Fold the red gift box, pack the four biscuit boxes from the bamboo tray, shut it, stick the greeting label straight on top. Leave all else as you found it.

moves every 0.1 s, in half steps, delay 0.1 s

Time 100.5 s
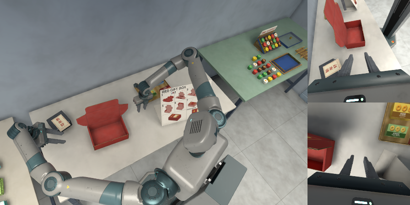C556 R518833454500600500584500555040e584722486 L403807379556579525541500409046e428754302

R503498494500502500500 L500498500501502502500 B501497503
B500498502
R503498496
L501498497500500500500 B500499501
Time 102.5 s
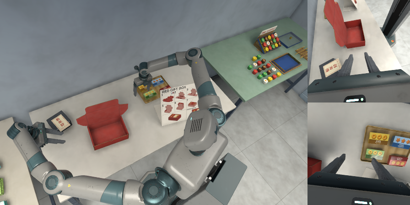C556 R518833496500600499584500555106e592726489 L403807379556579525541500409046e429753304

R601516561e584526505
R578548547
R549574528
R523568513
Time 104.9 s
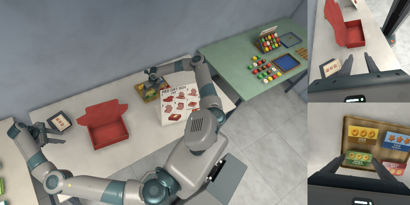C556 R535856507500600500583500555111e603739490 L403807379556579525541500409046e429753304

R502498499500500500497
hold
R501496497500500500497
hold
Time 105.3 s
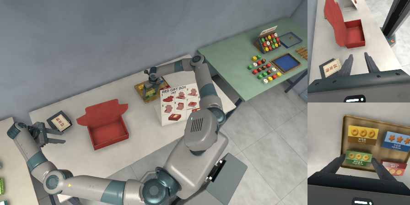C556 R535856507500600500583500555105e603739490 L403807379556579525541500409046e429753304

R501496497500500500497
hold
R502498499500500500497
hold
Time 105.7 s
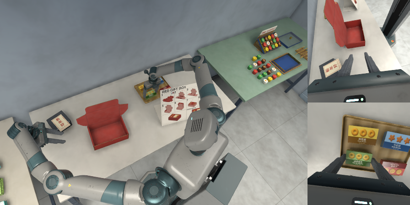C556 R535856507500600500583500555099e603739489 L403807379556579525541500409046e429753304

R501498497500500500497
hold
R501492497
R500454500
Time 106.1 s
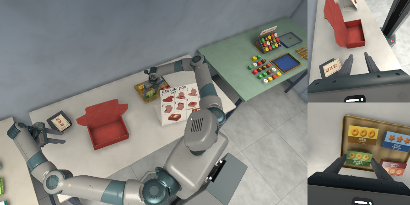C556 R535856507500600499583500555097e603739490 L403807379556579525541500409046e429753304

R499412498501502502500
R485380490501504502500
R469380476e496444502 Le500498513
R438412456499504498500
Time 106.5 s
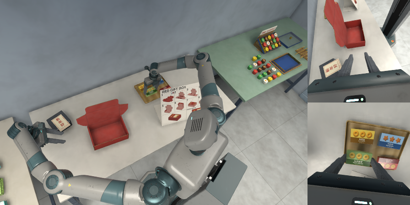C556 R534842507499600500584501554097e607734490 L403806379556579525541500409046e429753304

R411448441501504497500
R398478425499504498500
R400490415500504500500e402496491
R424496398500504500500e417496490
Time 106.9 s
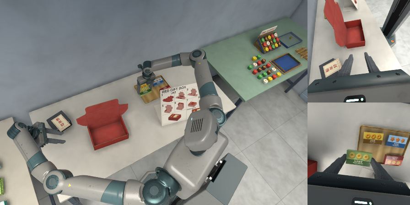C556 R517833495500600500585500552097e595728489 L403807379556579525541500409046e429753304

R452496382500504500500e433492490
R483498371500504500500
R503496367498504501500
R515498364498504501500
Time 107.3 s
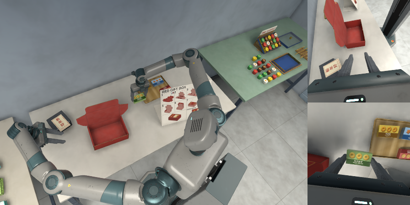C556 R512833477500600501587499550097e587727488 L403806379556579525541500409046e429753304

R518498365498504501500
R515498364e456500490
R509498365500504500500
R492498368
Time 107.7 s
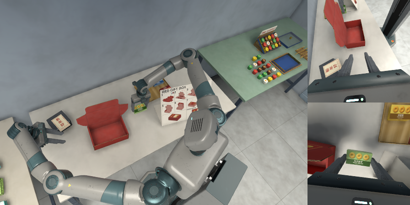C556 R514833452500600501588500548097e581726487 L403807379556579525541500409046e429753304

R472498372498504501500
R443500385497504499500e389512462
R419498401
R399498418500504500500
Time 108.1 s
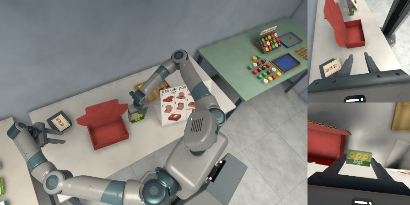C556 R508833434500600500589500546097e570728483 L403807379556579525541500409046e429753304

R390498430500504500500
R382498441e392514438
R379498449498504501500e399514434
R374500461
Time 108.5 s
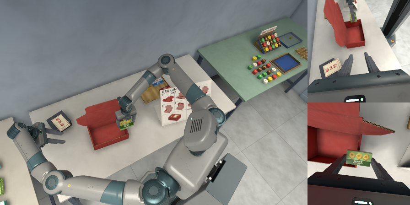C556 R487833421501600500590499544097e545730471 L403807379556579525541500409046e429753304

R374504473499504503500
R371506488
R376506499501504502500
R413504504
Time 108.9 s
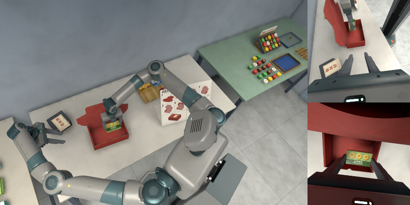C556 R467834417501600500591499542097e534733462 L403807379556579525541500409046e429753304

R456500503
hold
hold
R504496503500500504500
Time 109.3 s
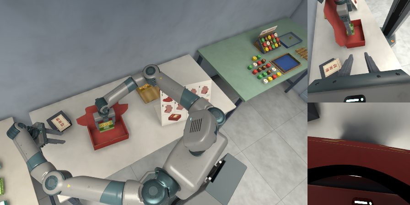C556 R459835417501600500591499541097e528736456 L403807379556579525541500409046e429753303

hold
hold
hold
hold
hold
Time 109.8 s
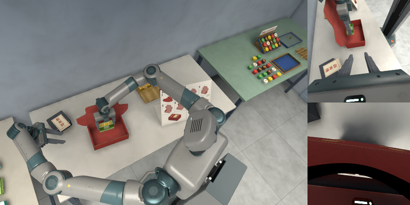C556 R459835417500600500591500541097e529736456 L403807379556579525541500409046e429753303

R505498502
R506498503
hold
hold
hold
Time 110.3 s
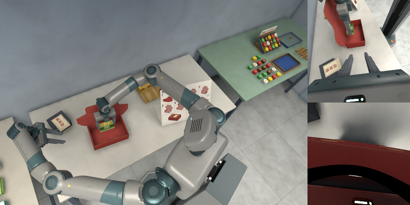C556 R459835418499600500591500541097e529736456 L403807379556579525541500409046e429753303

hold
R507496501
R510502501501498497500
R510532501e493522490
R507568501e489544483
R504594500e492562481
